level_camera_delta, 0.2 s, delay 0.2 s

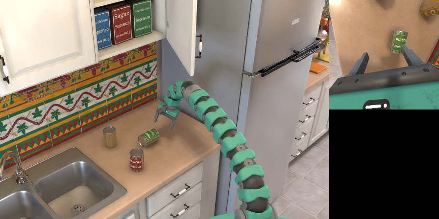R -12 1183 1732, -28 96 9, -87 -29 41, 86. Camera 1377, 0 53 85, 100 0 0

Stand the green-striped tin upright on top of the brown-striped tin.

R449550522519532502500
